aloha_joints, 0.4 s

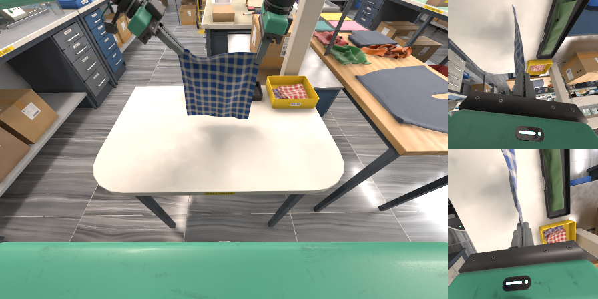R joints 142 18 -138 87 -37 62 131, 641 -102 270, 15 15 -98, 99 -3 15, 2. L joints 125 40 -114 88 140 -60 116, 651 132 292, 14 -61 -78, 97 -9 24, 2. Torso joints 526. Base. Head 0 52. Camera 131 1 489, 61 0 -79, 0 -100 0
[2.184, 0.705, -1.989, 1.544, 2.443, -1.049, 2.031, 0.02, 2.472, 0.308, -2.406, 1.522, -0.649, 1.084, 2.285, 0.02, 0.526, 0.000, 0.000, 0.000, -0.001, 0.908]

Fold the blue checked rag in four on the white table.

[2.172, 0.714, -1.993, 1.544, 2.473, -1.022, 2.097, 0.00, 2.456, 0.313, -2.354, 1.486, -0.728, 1.164, 2.301, 0.00, 0.525, 0.000, 0.000, 0.000, -0.001, 0.908]
